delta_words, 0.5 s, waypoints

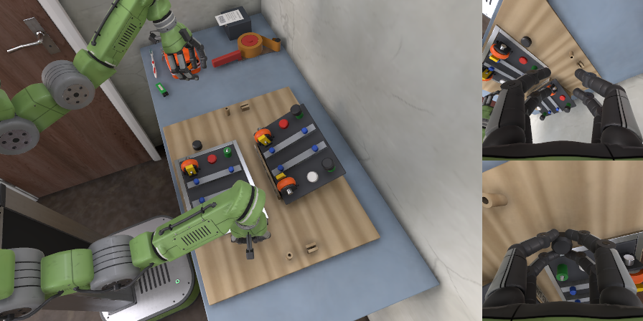R -37 794 205, 0 100 0, -100 0 -8, 8, tips 19 -13 144, 18 11 144, -18 10 144, -18 -12 144. L -193 607 668, 29 95 -12, 38 0 92, 36, tips 18 26 146, 18 -26 147, -18 -26 146, -18 26 147. Base. Camera 856, -7 87 49, 100 8 0

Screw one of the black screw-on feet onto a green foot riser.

R left 4 up 29 away 62 close 8t499515493i500476487m500478489r500525487 L right 0 close 1t500500501i500499500m500499500r500500500
